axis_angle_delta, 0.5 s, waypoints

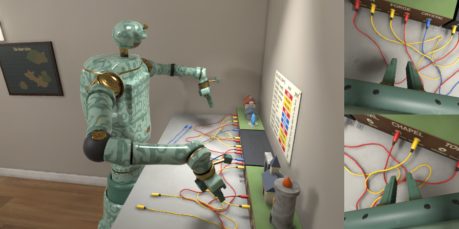R 525 -397 80, 35 23 -91, 58 -82 1, 21. L 468 328 168, 34 -1 -94, -2 -100 0, 21. Base. Camera 518 -1057 641, -20 91 -36, 98 20 -5

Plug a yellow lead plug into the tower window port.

right position: -8.8 -0.9 -0.7; rotation: 0.00 0.01 1.00 44.7
left position: 0.0 0.0 0.0
